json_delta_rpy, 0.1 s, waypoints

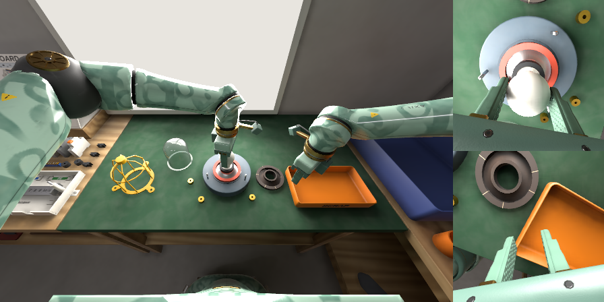R 425 -239 101, 1 -1 -100, 65 -76 2, 35. L 494 -2 113, 0 0 -100, -96 27 0, 54. Base. Head 0 49. Camera 162 0 525, 66 0 -75, 0 -100 0

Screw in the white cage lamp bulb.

{"right": {"position": {"x": 0.5, "y": 0.1, "z": -0.2}}, "left": {"position": {"x": 0.7, "y": 0.6, "z": -0.9}, "rotation": {"roll": 0.0, "pitch": 0.1, "yaw": -39.4}, "grip": 0.41}, "base": {"forward": 0.1, "left": 0.2, "turn_left": 0.0}, "head": {"pan": -0.2, "tilt": 0.0}}
